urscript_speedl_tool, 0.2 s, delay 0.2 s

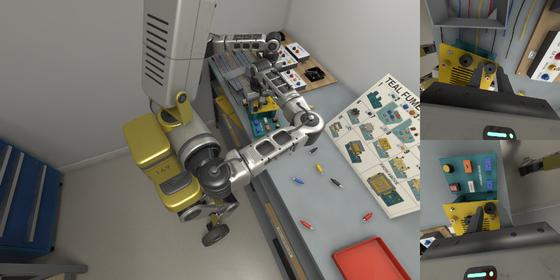R 139 685 617, 1 100 0, -97 1 -25, 31. L 209 685 779, 0 100 0, 97 0 25, 30. Base. Camera 1640, -9 83 55, 99 10 0

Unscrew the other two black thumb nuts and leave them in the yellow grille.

speedl(in_tool([0.000, 0.000, 0.000, 0.00, 0.00, 0.91]), a=5) # right
rq_move(255) # right
speedl(in_tool([0.000, 0.000, 0.000, 0.00, 0.00, 0.91]), a=5) # left
rq_move(255) # left
set_base([0.000, 0.000, 0.00])
